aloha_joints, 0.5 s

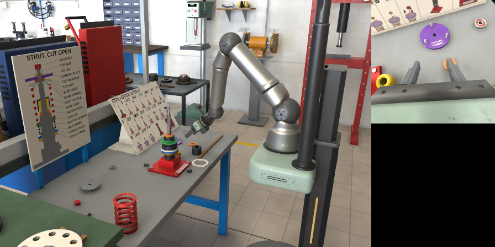R joints 11 42 -9 128 -15 -36 13, 554 -155 808, 69 -14 -71, -22 -98 -1, 57. Torso joints 502. Base. Camera -172 1387 1483, 41 -84 -34, -90 -44 -1
[0.184, 0.726, -0.162, 2.242, -0.255, -0.624, 0.231, 0.52, 0.502, 0.000, 0.000, 0.000]

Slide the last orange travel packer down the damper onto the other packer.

[0.205, 0.826, -0.197, 2.139, -0.148, -0.611, 0.258, 0.52, 0.502, 0.000, 0.000, 0.000]
